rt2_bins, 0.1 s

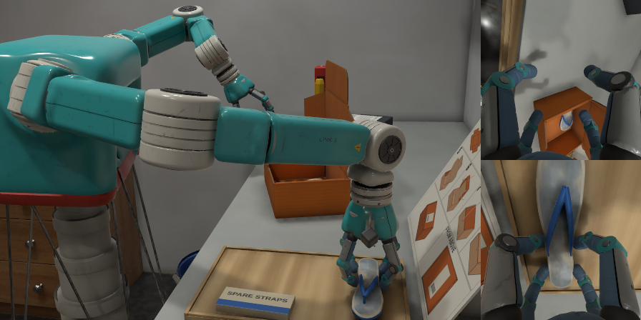R 559 -396 27, -1 0 -100, -48 88 0, 48, tips 0 -32 121, 28 0 121, 0 29 121, -29 0 121. L 434 250 144, 55 1 -84, 57 73 38, 79, tips 0 46 123, 47 0 123, 0 -47 123, -46 0 123. Base. Camera 354 -1105 447, 2 96 -30, 100 -3 -4

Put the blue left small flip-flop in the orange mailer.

0 128 128 141 128 128 128 189 128 128 128 128 128 128 128 128 128 128 128 128 128 128 128 128 128 128 94 128 128 128 128 128 128 128 128 128 128 128 128 128 128 128
